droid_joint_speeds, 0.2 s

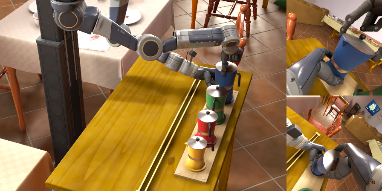R joints -19 68 -25 24 56 -73 -65, 589 138 166, 0 0 -100, 1 100 0, 81, tips 16 2 124, 24 98 125, 6 98 125, -10 43 56, -22 41 51. L joints -14 1 2 77 -61 -23 139, 581 150 51, 75 -46 -48, -52 -85 0, 76, tips 16 3 124, 24 -89 125, 6 -88 125, -10 -41 66, -21 -39 59. Torso joints 643. Base. Camera 827 -1453 1159, -29 76 -59, 93 36 0

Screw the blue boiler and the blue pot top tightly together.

[0.14, -0.23, -0.23, 0.52, -0.06, 0.16, 0.73, 0.31, 0.000, 0.000, 0.000, 0.000, 0.000, 0.000, 0.000, 0.000, 0.000, 0.000, 0.000, 0.000, 0.000, 0.000, 0.000, 0.00, 0.00, 0.00, -0.01, -0.01, 0.01, 0.01, 0.23, 0.000, 0.000, 0.000, 0.000, 0.029, 0.001, 0.000, -0.023, 0.000, 0.000, 0.000, 0.000, 0.000, 0.000, 0.000, 0.002, 0.000, 0.000, 0.00]
